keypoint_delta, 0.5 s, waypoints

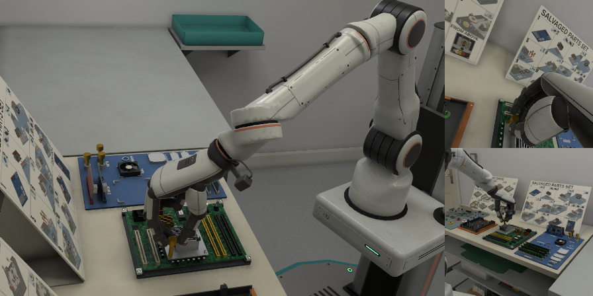R -22 711 880, 0 100 0, -100 0 5, 11, tips 21 49 177, 34 84 178, 9 78 178, -14 57 94, -30 56 84. Base. Camera 791, 5 49 87, 99 -11 0

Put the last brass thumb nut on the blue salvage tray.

R500494500490500500512500499t502515495i498490497m500495497r500500493l501501493 B500500500
